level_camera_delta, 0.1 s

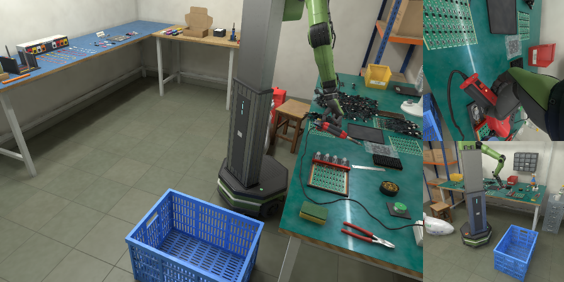R 610 704 1259, -42 71 -56, 88 47 -6, 41, tips 18 22 124, 23 79 125, 5 76 125, -10 37 59. Base. Camera 1594, 2 54 84, 100 -4 0

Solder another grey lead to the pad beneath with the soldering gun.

R549504518517485491485t506555468i498467490m499471489r500500500
